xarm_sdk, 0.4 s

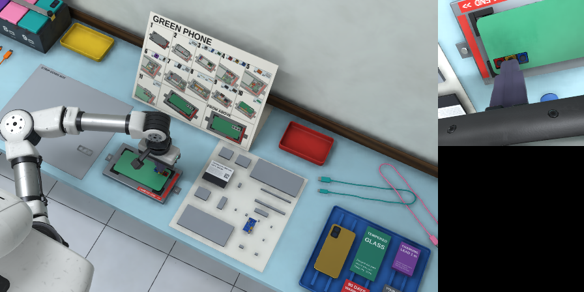R 668 -82 52, -1 -1 -100, 1 100 -1, 0. Base. Camera -30 -568 1627, 46 20 -86, 46 -89 4
arm.set_servo_cartesian([668.1, -82.2, 51.8, -179.7, -0.4, 179.7])
arm.set_gripper_position(0)
base.move(0.0, 0.0, 0.0)

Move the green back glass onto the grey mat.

arm.set_servo_cartesian([666.9, -82.9, 36.5, -179.7, -0.4, 179.7])
arm.set_gripper_position(4)
